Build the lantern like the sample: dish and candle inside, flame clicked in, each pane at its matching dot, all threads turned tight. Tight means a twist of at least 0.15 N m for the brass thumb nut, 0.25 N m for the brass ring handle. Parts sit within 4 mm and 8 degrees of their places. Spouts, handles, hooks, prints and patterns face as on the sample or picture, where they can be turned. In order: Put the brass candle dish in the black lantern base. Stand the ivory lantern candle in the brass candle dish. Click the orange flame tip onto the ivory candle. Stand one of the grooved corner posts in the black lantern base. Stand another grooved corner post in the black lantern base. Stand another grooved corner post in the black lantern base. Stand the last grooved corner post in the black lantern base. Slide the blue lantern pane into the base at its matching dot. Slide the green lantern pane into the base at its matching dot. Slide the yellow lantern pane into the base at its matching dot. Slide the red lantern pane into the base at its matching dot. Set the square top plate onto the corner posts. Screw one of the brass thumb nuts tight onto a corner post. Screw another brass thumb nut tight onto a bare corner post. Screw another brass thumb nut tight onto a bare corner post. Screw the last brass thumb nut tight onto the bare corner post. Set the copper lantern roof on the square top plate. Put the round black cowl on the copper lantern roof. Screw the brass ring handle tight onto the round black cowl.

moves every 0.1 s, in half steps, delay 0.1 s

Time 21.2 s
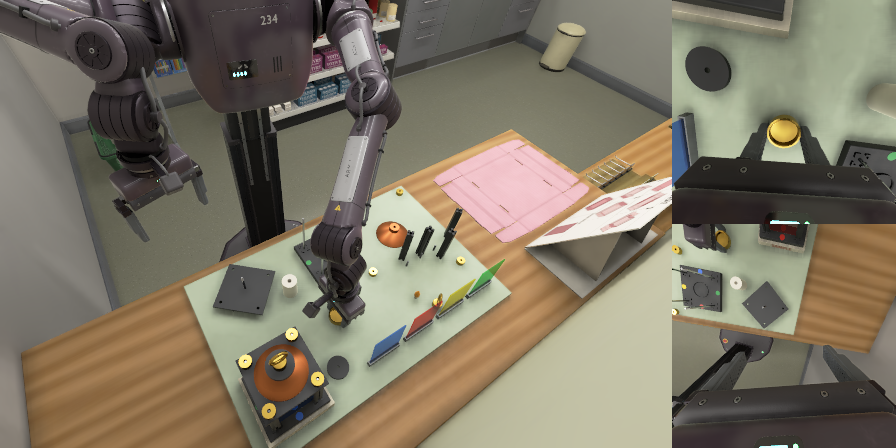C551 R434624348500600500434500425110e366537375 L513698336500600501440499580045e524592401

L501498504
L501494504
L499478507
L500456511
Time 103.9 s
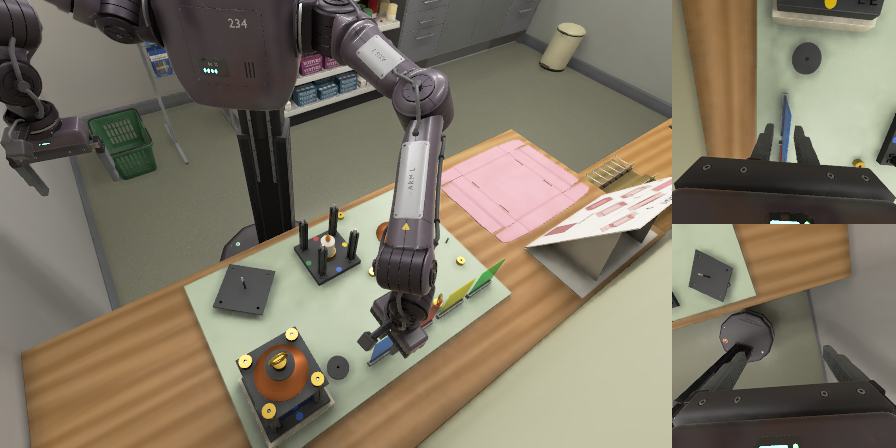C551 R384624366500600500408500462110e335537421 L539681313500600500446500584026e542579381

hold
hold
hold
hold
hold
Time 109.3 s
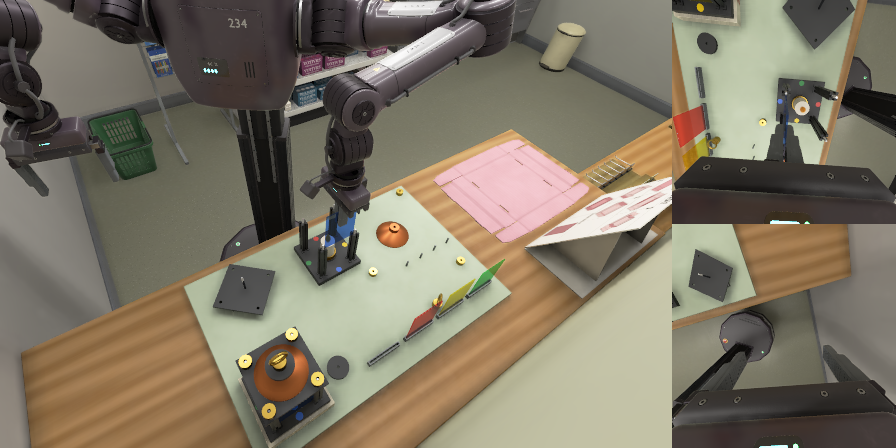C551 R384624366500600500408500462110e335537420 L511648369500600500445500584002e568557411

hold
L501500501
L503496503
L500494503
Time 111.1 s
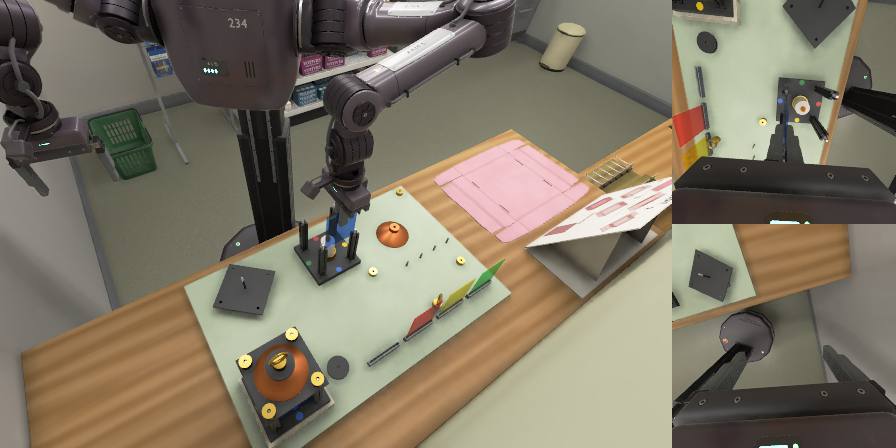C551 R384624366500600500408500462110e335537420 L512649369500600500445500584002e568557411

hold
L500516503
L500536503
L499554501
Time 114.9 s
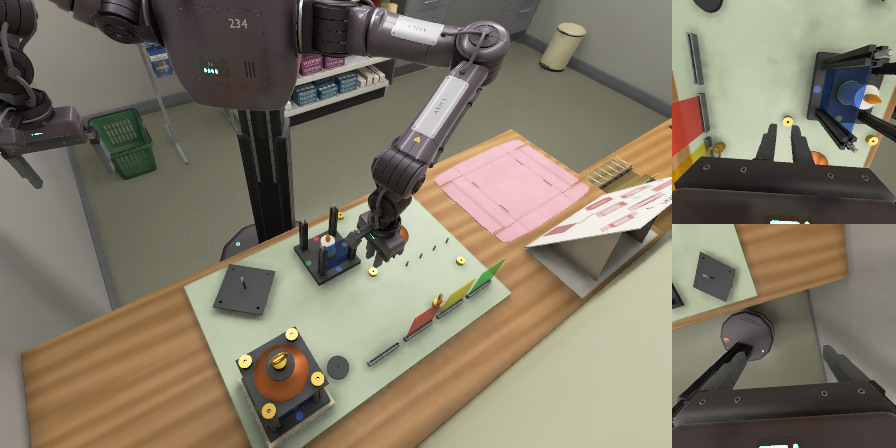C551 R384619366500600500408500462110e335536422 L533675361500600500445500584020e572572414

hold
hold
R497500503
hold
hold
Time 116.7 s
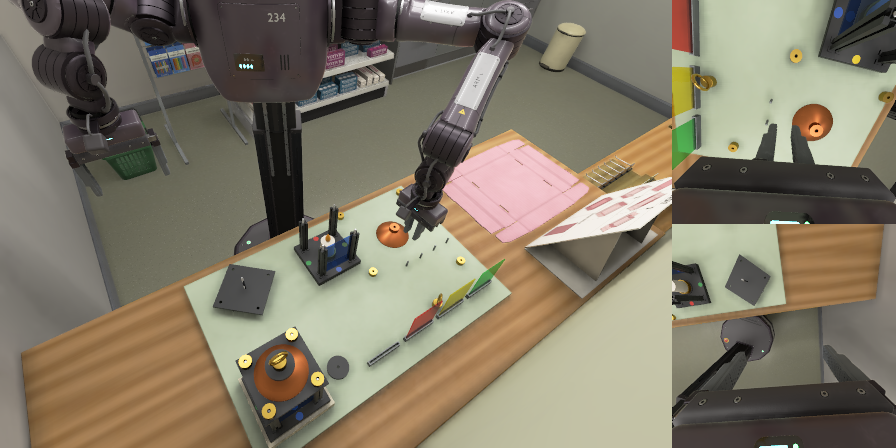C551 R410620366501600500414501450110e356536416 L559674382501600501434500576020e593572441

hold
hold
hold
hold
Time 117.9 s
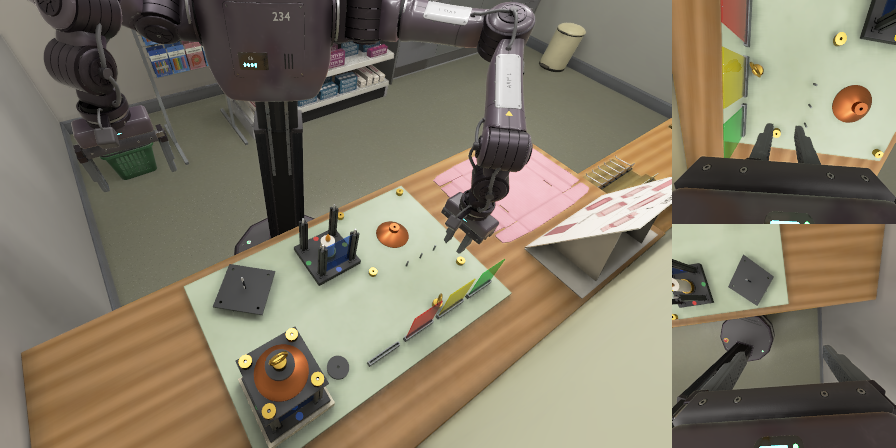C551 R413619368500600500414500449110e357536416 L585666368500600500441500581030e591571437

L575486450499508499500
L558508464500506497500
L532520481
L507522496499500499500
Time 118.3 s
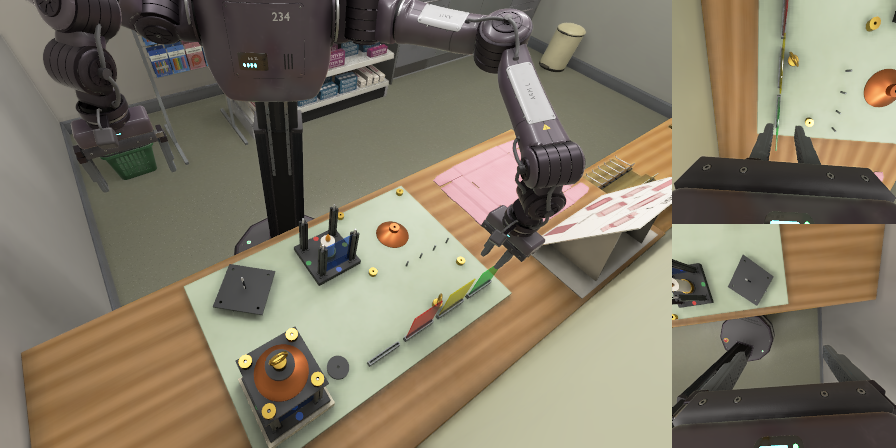C551 R413619368500600500414500449110e357536416 L602664356500600501446499584030e585571424

L499512504
hold
L497498503
hold
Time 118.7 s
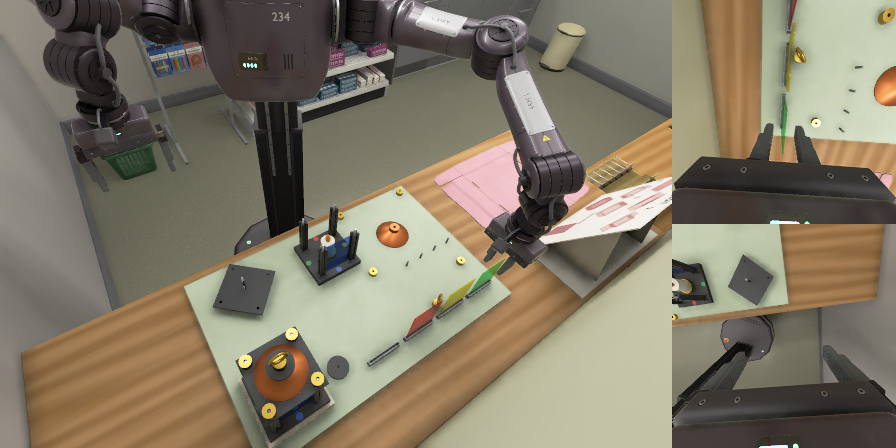C551 R413619368500600500414500449110e357536416 L603667355500600500446500584030e585572423

L499500501
L506506506
L513516510
L513528510e494510489
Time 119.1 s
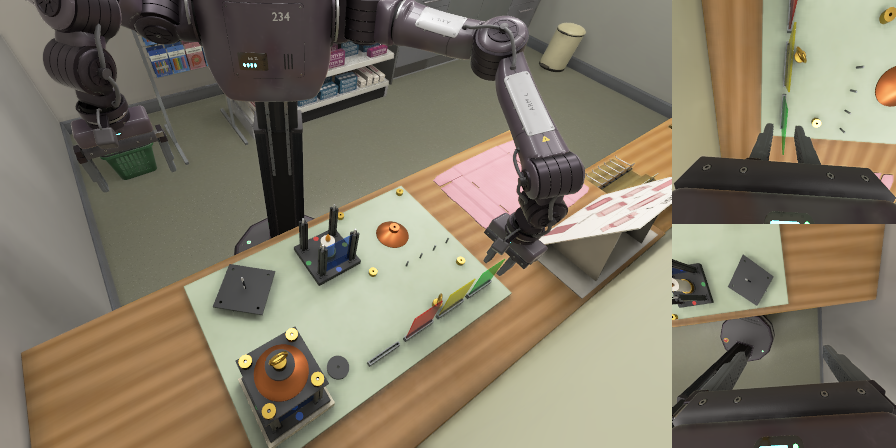C551 R413619368500600500414500449110e357536416 L604668355500600500446500584030e584573423

L507538507e491514483
L501542504
L499540504
L497528503
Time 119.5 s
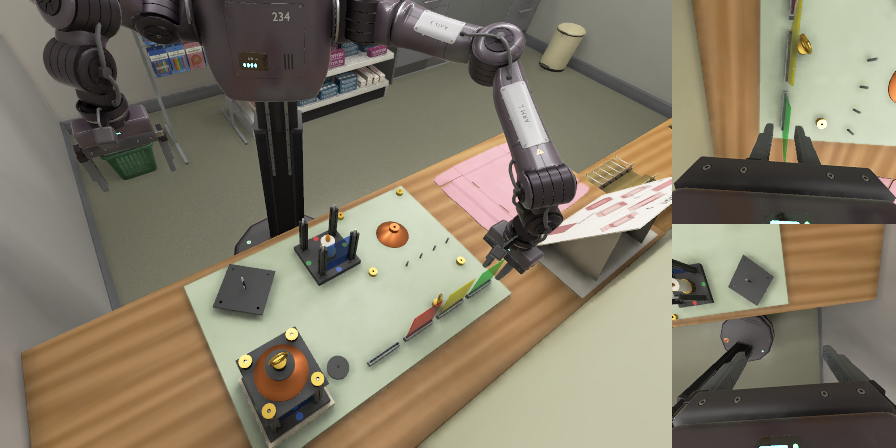C551 R413619368500600500414500449110e357536416 L606676357500600500446500584030e584576421

L499514501
L499506501499498499500
L497500503
hold
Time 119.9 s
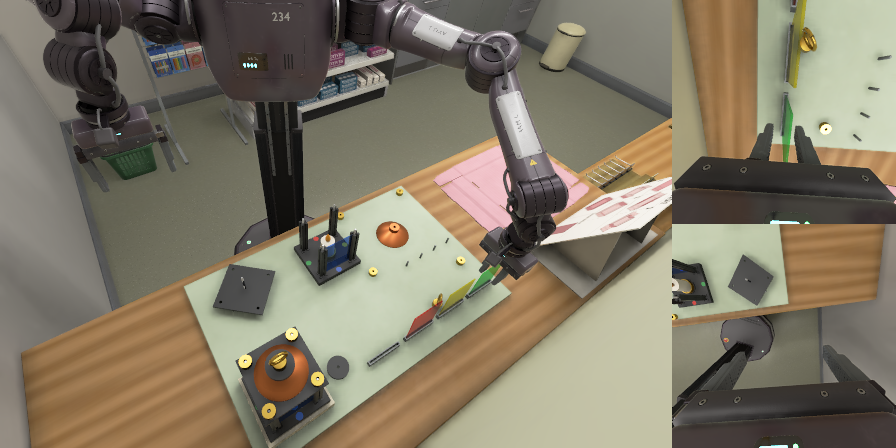C551 R413619368500600500414500449110e357536416 L606681356500600500446500584030e583578421

L499496504500500500470
hold
L499498501
hold
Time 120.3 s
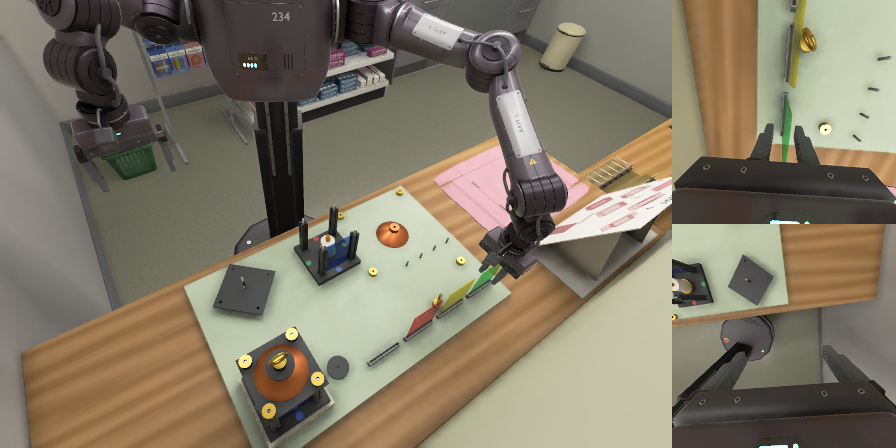C551 R413619368500600500414500449110e357536416 L606681357500600500445500584021e583578421

L497498503
hold
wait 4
L499496504
hold
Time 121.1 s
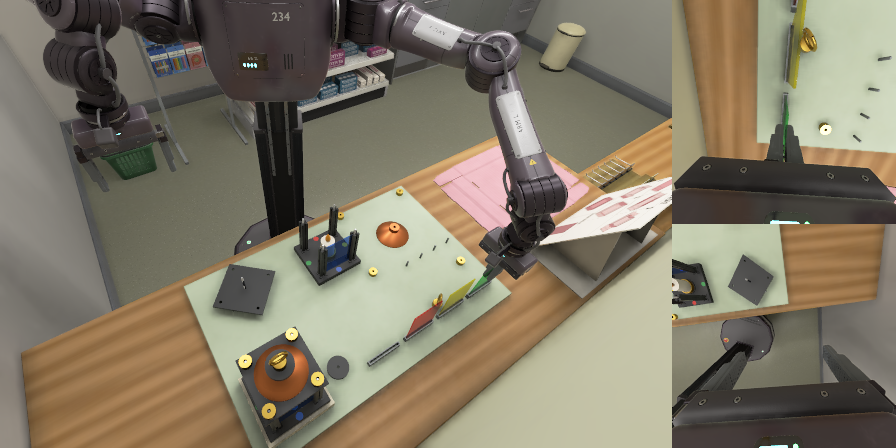C551 R413619368500600500414500449110e357536416 L606681357500600500445500584002e583578421

hold
hold
L497476503
L496454504500502500500
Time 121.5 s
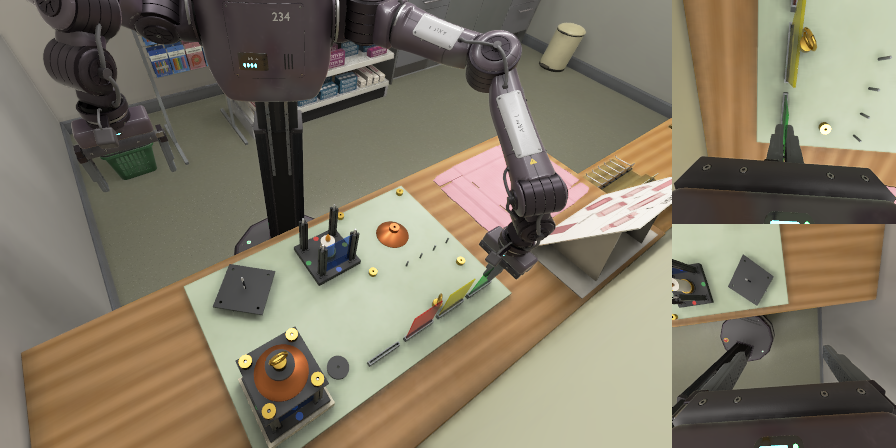C551 R413619368500600500414500449110e357536416 L606681357500600500445500584002e583578421

L483428506500506500500
L468412507500512500500
L439418510500524500500
L414438516500534500500
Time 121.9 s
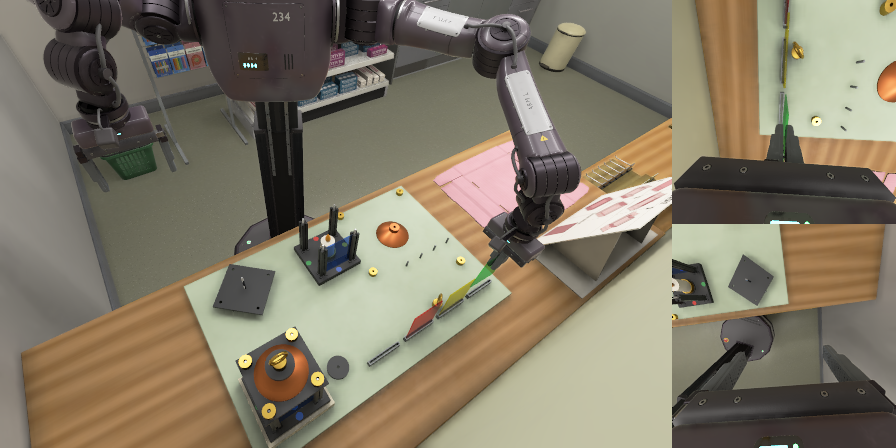C551 R413619368500600500414500449110e357536416 L603667357501600500450501586002e586571426

L401452518500538500500e504472516
L397458516501540501500
L397460516501542501500
L397462516500542500500
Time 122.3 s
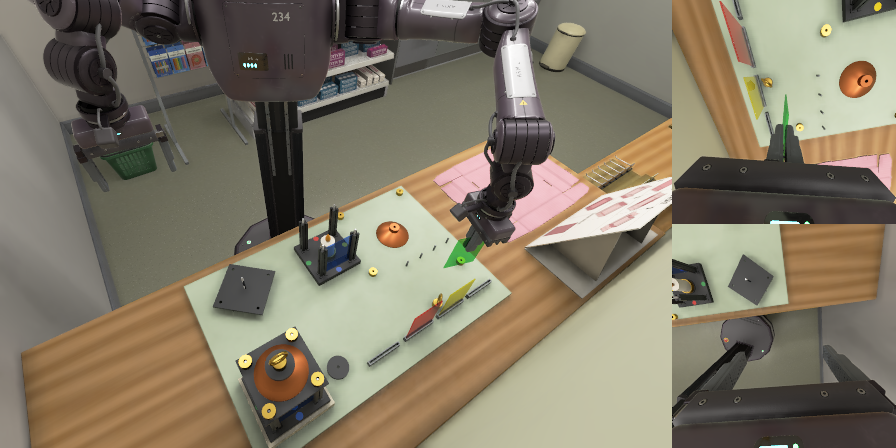C551 R413619368500600500414500449110e357536416 L582655361501600499476501597002e588565432

L395462518500542500500
L395460518501542501500e481466479
L397460516501542501500e476458473
L397460516500540500500e473462470
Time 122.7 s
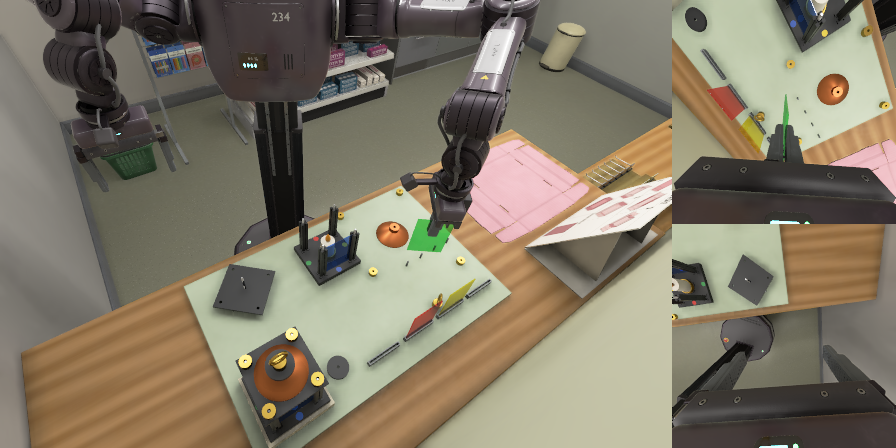C551 R413619368500600500414500449110e357536416 L559646364501600499509501600002e587560430

L395462518500540500500e464454468
L397464516501542501500e459454465
L395468518501544501500e457464461
L393472518499544501500e447460459
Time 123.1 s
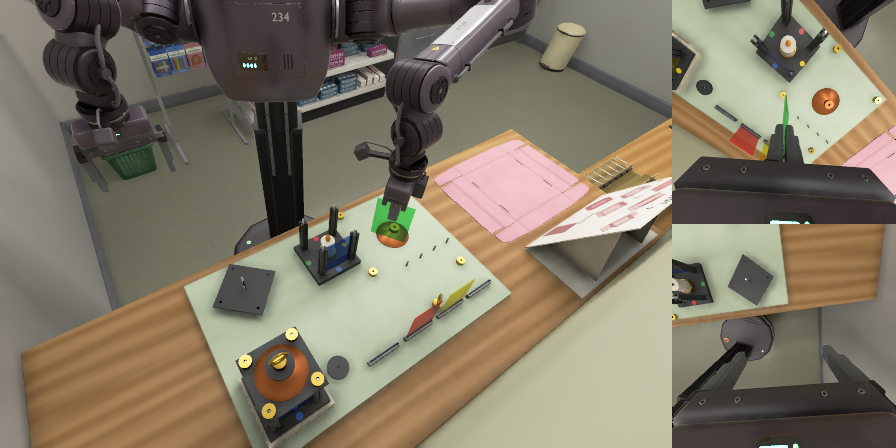C551 R413619368500600500414500449110e357536416 L536638367501600499540500592002e580550424

L393478518499542501500e440456461
L395482518501542501500e438466458
L393486518501544501500e435478455
L398496518500542500500e435486455
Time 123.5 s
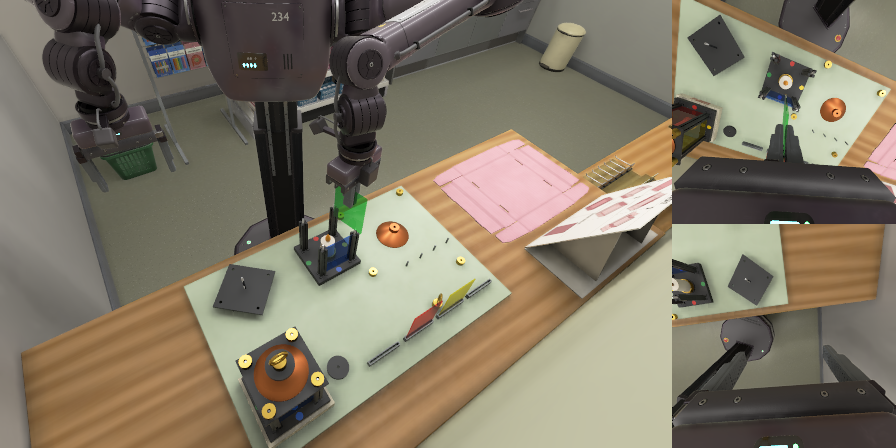C551 R413619368500600500414500449110e357536416 L512633371500600500568500573002e567541416

L431524513500528500500e452504461
L463550506500514503500
L489546503500506503500
L501528504e500524486
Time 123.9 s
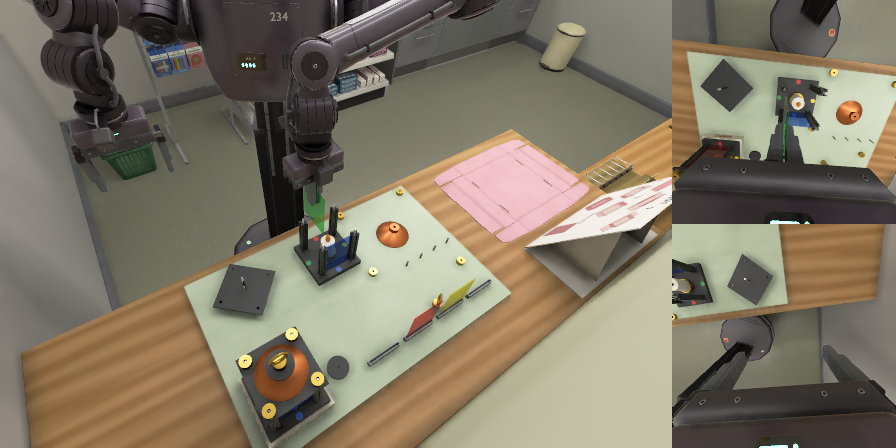C551 R412619368500600500414500449110e357536416 L495638373500600500583500556002e557542407

L504516504
L503510503
L500504503
hold
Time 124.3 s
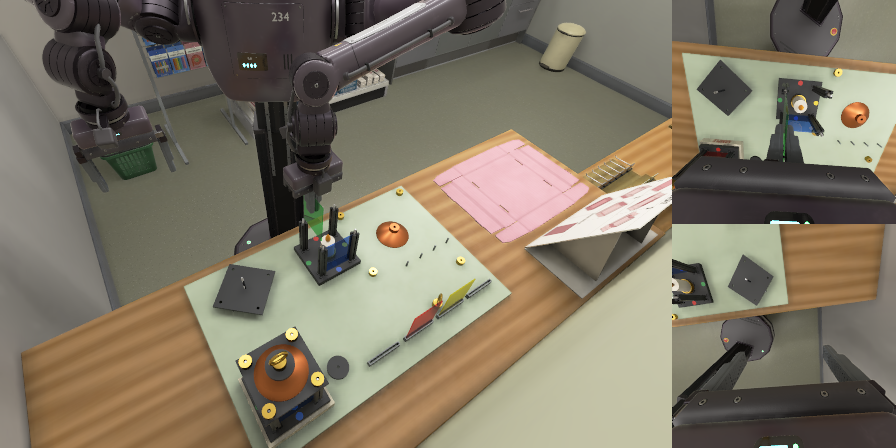C551 R413619368500600500414500449110e357536416 L496643373500600500584500555002e557545405

L501500501
hold
hold
hold
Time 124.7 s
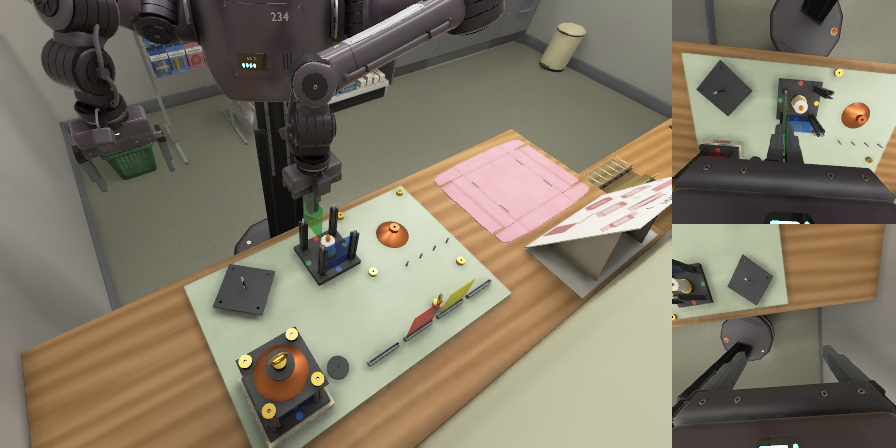C551 R413619368500600500414500449110e357536416 L496643373500600500583500555002e557545405

L503498503
L506498503
hold
hold
hold
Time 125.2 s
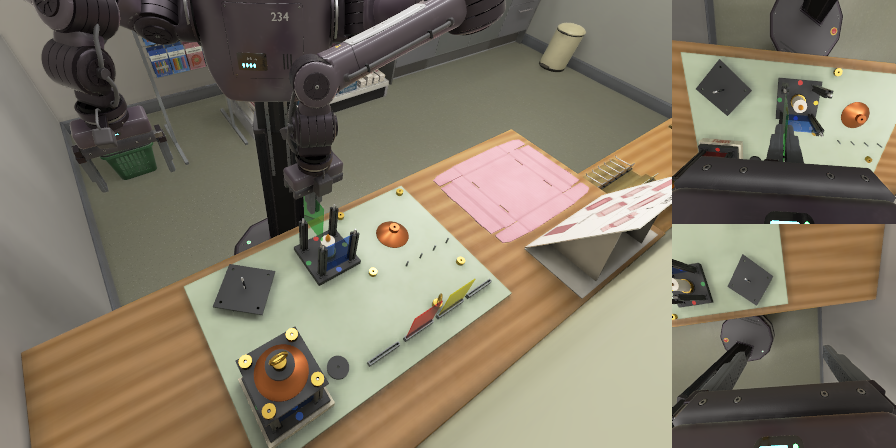C551 R413619368500600500414500449110e357536416 L496643373500600500583500555002e557545405

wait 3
L500502500
L499508499
L500516500
L501520501
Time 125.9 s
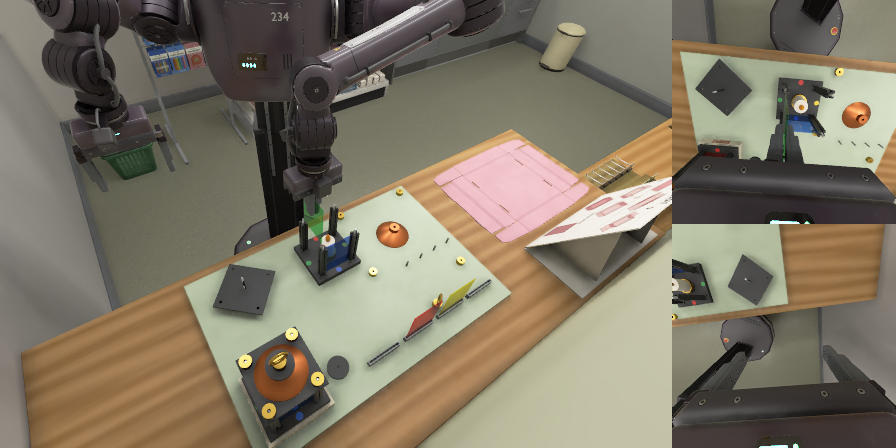C551 R413619368500600500414500449110e357536416 L496645373500600500583500555002e557546405

L501516501
L501510501
L501508504
L501506504
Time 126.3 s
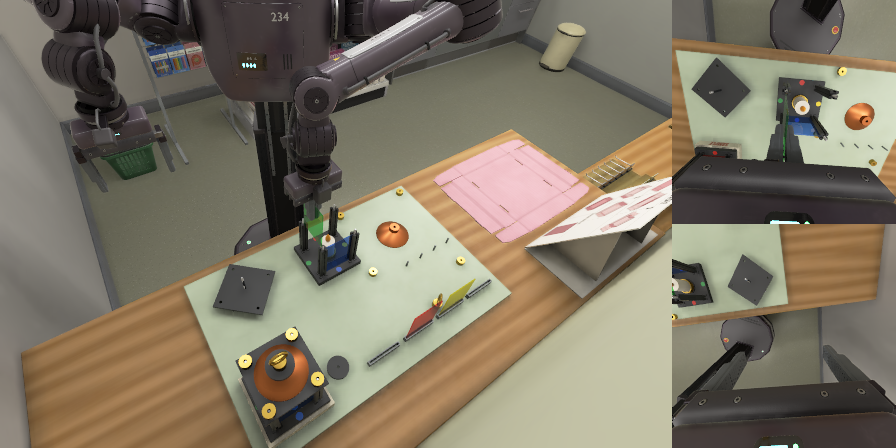C551 R413619368500600500414500449110e357536416 L496648372500600500583500555002e556548404

L501502501499500499500
L501500501
hold
hold
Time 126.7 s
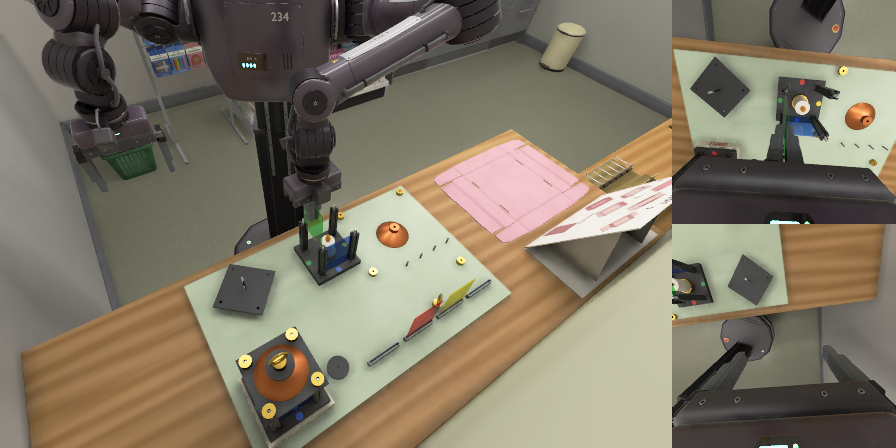C551 R413619368500600500414500449110e357536416 L496649372500600499583500555002e556548403

L501516504
L501534504
L501554501
L501568501
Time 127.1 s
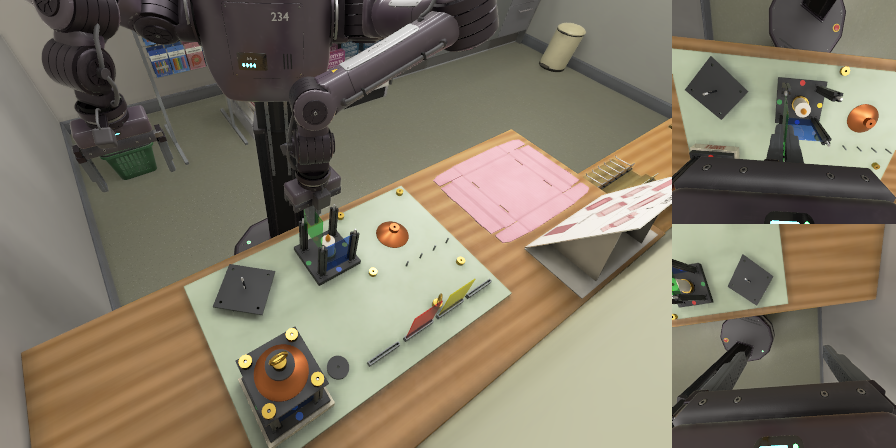C551 R413619368500600500414500449110e357536416 L496654373501600499583500555002e556550402

L501574501
L501570501e487538482
L501558504e486528486
L501544504
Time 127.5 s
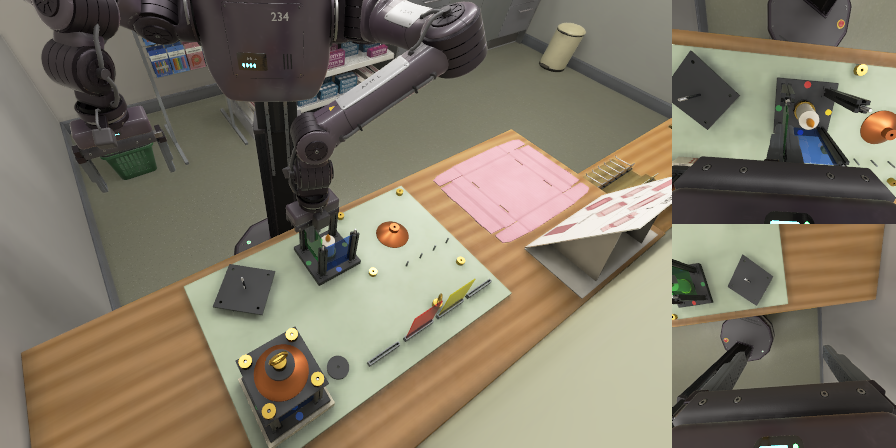C551 R413619368500600500414500449110e357536416 L496671372501600500583500555002e553559398

L501526501
L501514501
L501510504
L501508504
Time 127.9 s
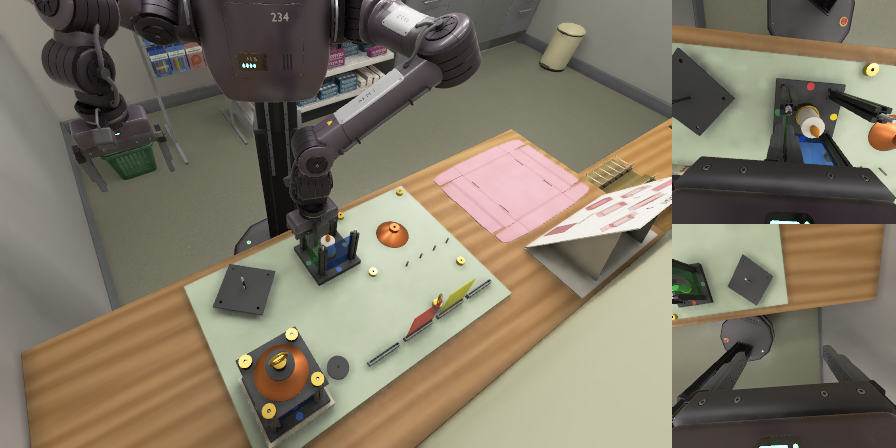C551 R413619368500600500414500449110e357536416 L496677373500600499583500555002e551563396

hold
hold
L501500501
hold
L501500501500500500518
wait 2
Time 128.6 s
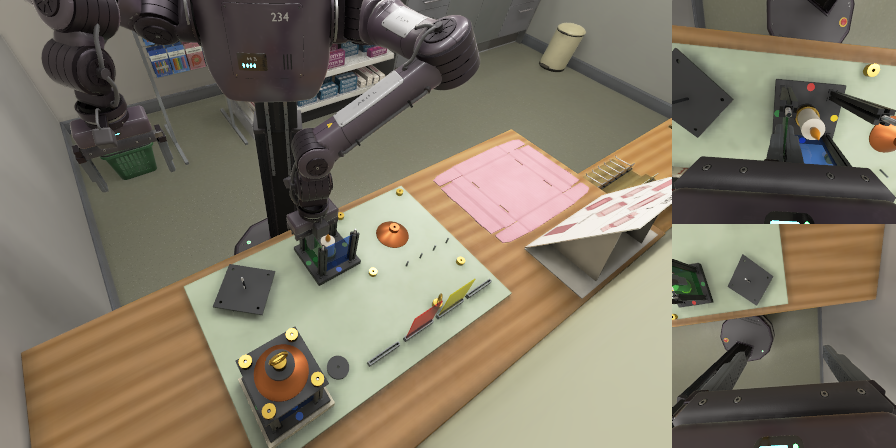C551 R413619368500600500414500449110e357536416 L496677373500600500584500555002e551564396

hold
hold
hold
hold
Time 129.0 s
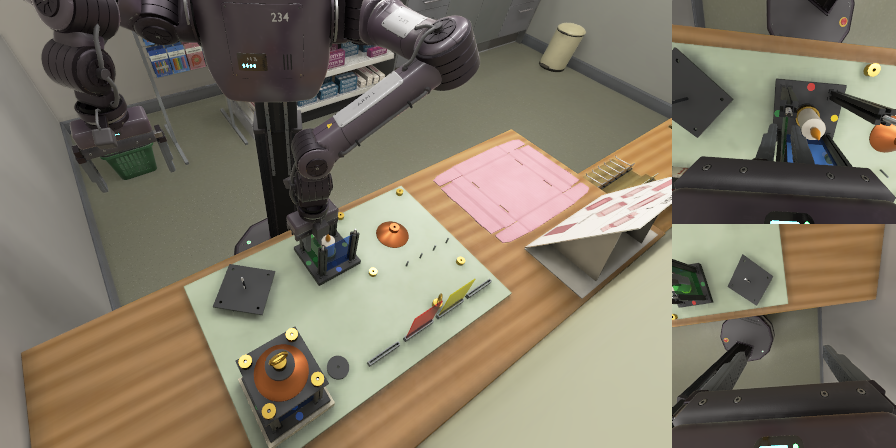C551 R413619368500600500414500449110e357536416 L496677373500600500583500555020e551564396

hold
L501478501
L504452501
L516424498499494501500
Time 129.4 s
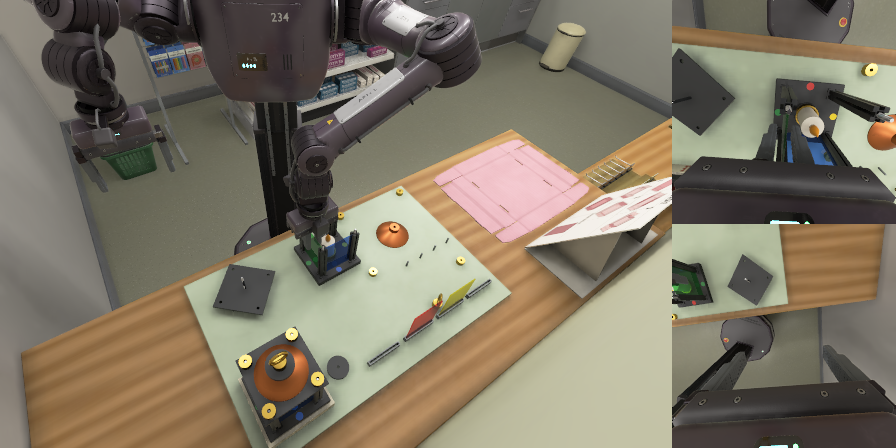C551 R413619368500600500414500449110e357536416 L496674372500600500583500555020e552563396

L531410491499484501510
L566434481500466500500e547468538
L597468470501450499500e554488539
L613492463501444501500e557506539
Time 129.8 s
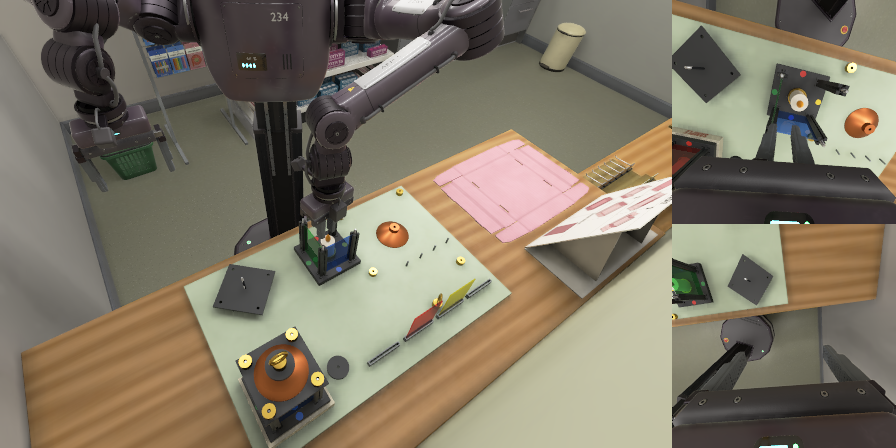C551 R413619368500600500414500449110e357536416 L507659369500600499571500570020e560554403

L617500461501442501500e551512536
L619502462500442500500e541514532
L614502464499442499500
L613500463499440499500e531530522
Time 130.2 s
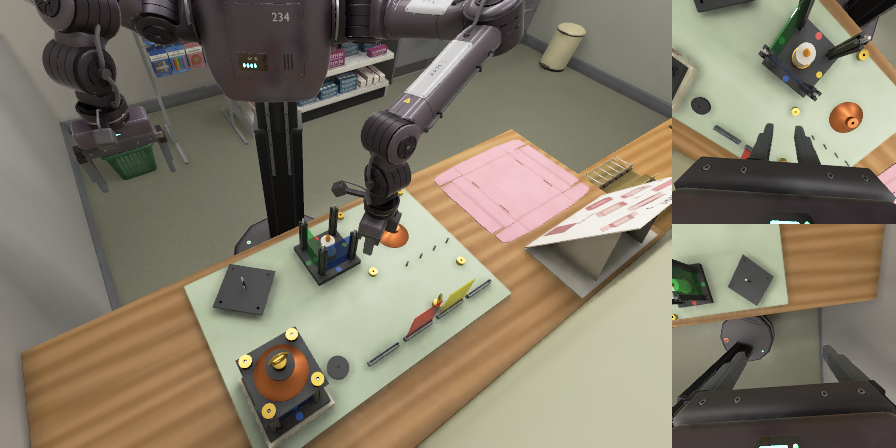C551 R413619368500600500414500449110e357536416 L533659360500600500534500594030e572556412

L613500463500442500500e524532515
L616502463500442500500
L613502463501442499500
L613502463500442497500
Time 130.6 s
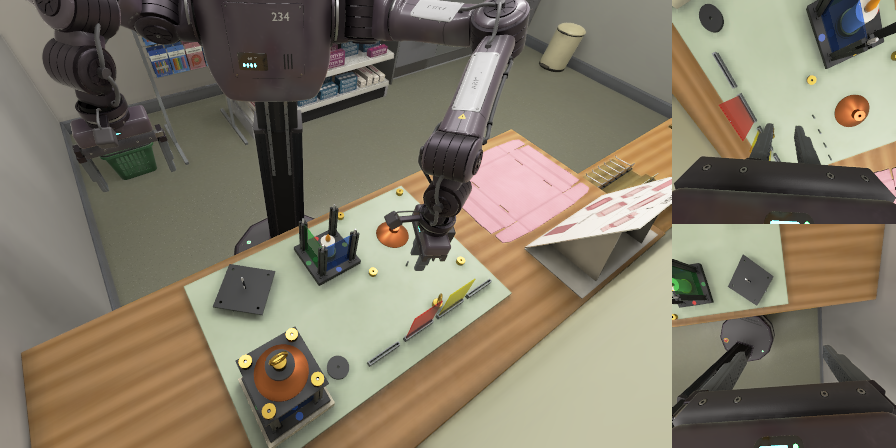C551 R413619368500600500414500449110e357536416 L558659351500600500488500599030e579562417

L609504464499444499500
L590516471499452499500
L566530478499464499500
L534532488499482499500
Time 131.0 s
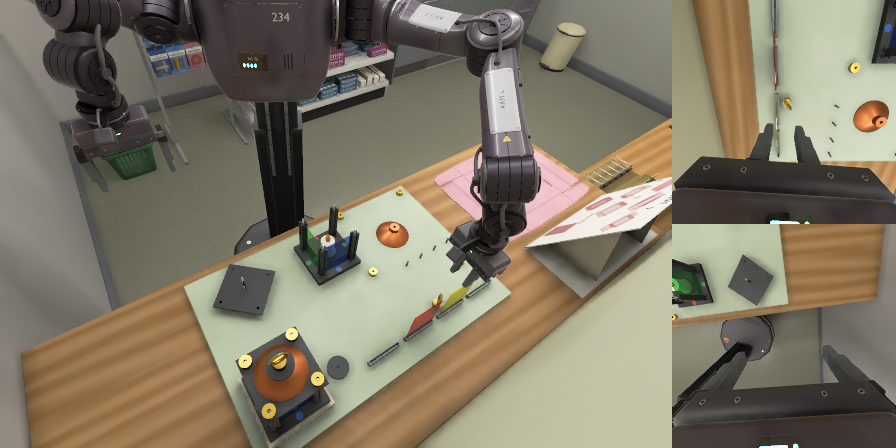C551 R413619368500600500414500449110e357536416 L580662343500600500451500587030e577567414

L510524499
L497512503
hold
L497498503500500500500
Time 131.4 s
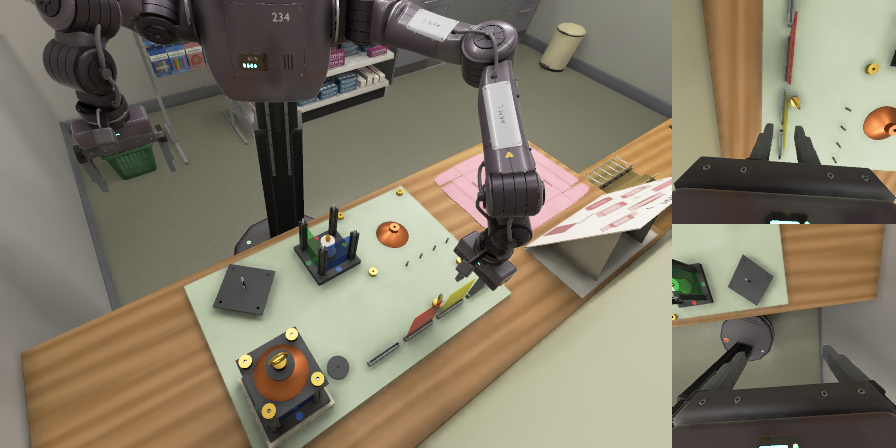C551 R413619368500600500414500449110e357536416 L583667342500600500446500584030e576571412

hold
hold
hold
hold
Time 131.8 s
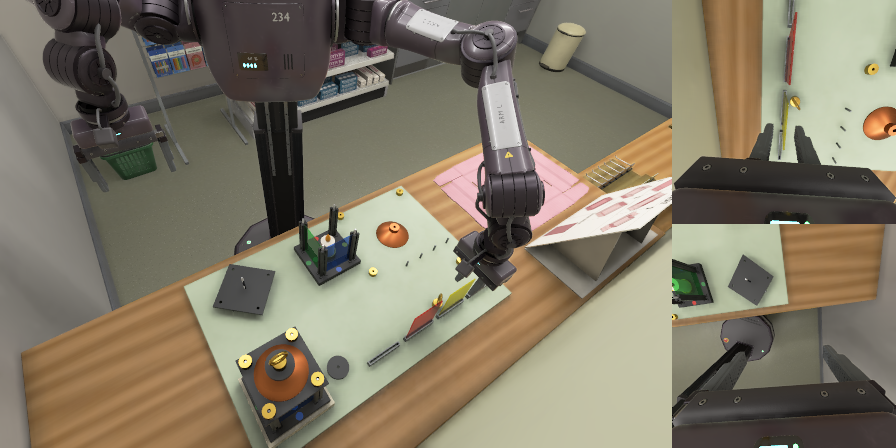C551 R413619368500600500414500449110e357536416 L583667342500600500446500584030e575571412

hold
L496496504
hold
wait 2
L500516503
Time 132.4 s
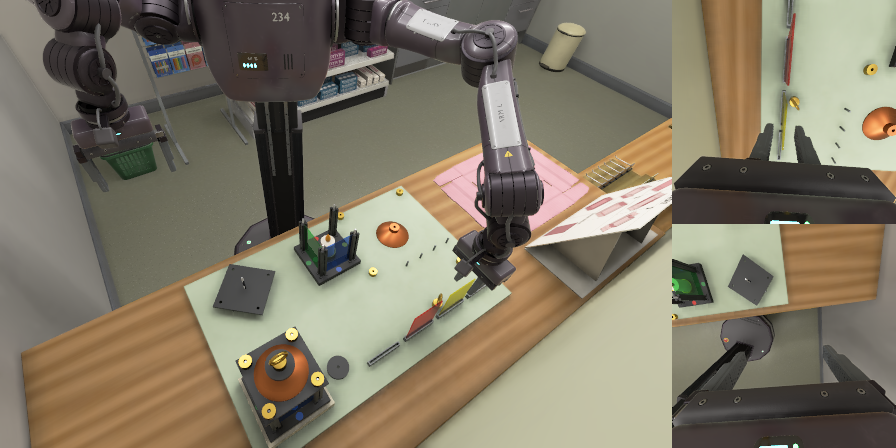C551 R413619368500600500414500449110e357536416 L583667342500600500446500584030e576571412

L501536504500498500500
L501550504
L500552503
L499540504
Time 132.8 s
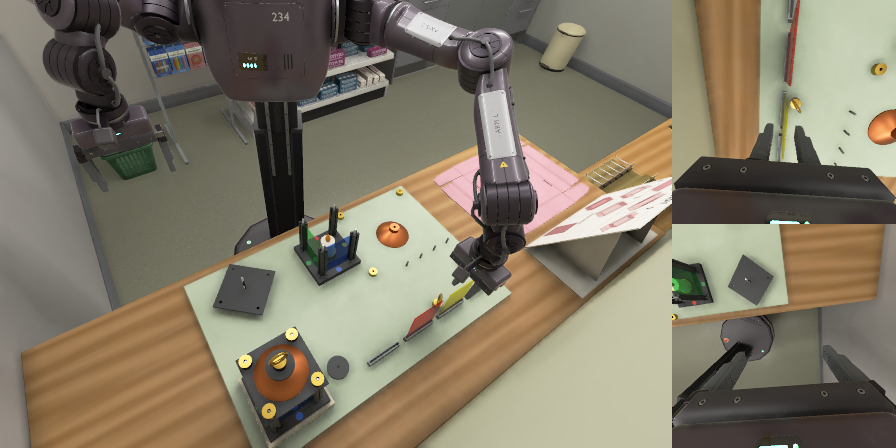C551 R413619368500600500414500449110e357536416 L583674342500600500446500584030e574575411

L500522503
L500508503
L497500503
L497498503
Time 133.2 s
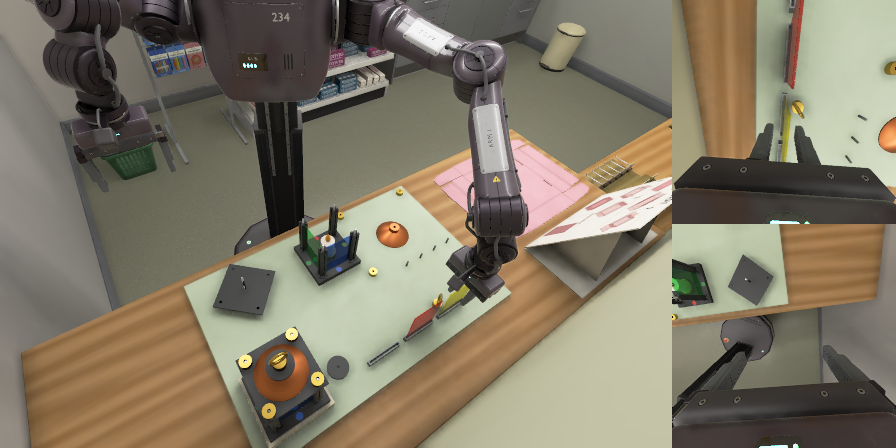C551 R413619368500600500414500449110e357536416 L583681342500600500446500584030e573578410

L500498503500500500470
hold
hold
hold
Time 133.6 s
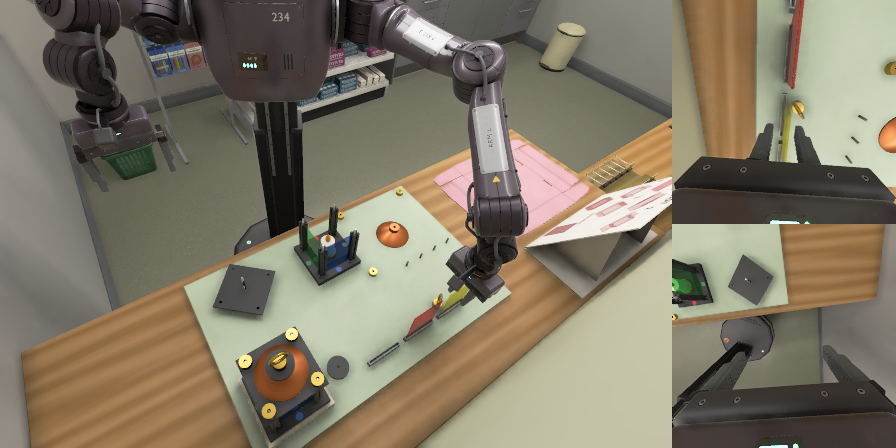C551 R413619368500600500414500449110e357536416 L583681342500600500446500584030e573578409

hold
hold
hold
hold
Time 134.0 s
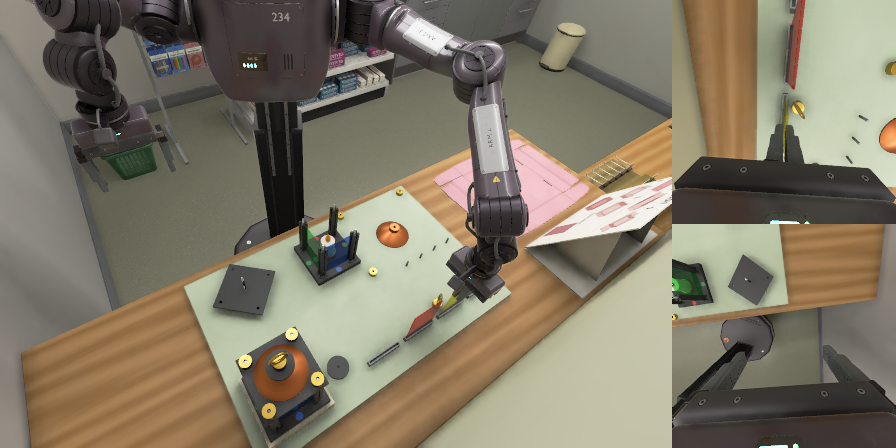C551 R413619368500600500414500449110e357536416 L583681342500600500446500584002e573578410

hold
hold
L497476506
L496450504
L492422509500504500500
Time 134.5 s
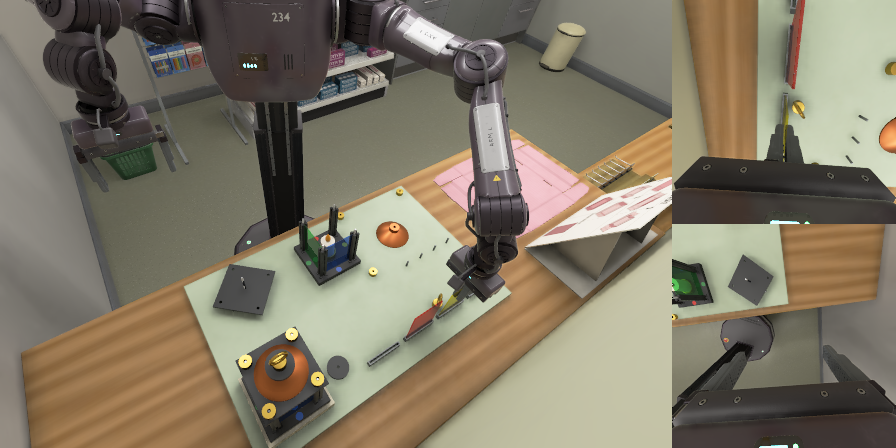C551 R413619368500600500414500449110e357536416 L583679342501600500446501584002e574577410

L482404513500510500500
L456410530500528500500
L432430546500544500500
L417448556500554500500
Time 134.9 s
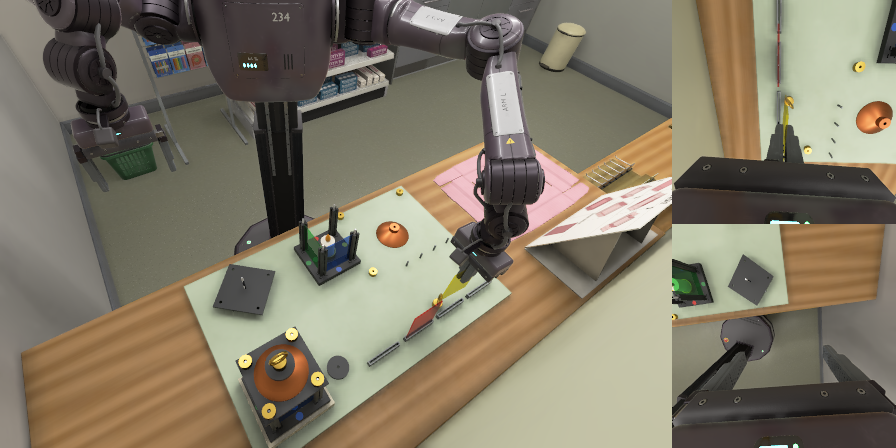C551 R413619368500600500414500449110e357536416 L578661345500600499455501589002e579567416

L408460559501558501500
L407466560501560501500
L407466560500562500500e501476513
L406466559500562500500e494468506
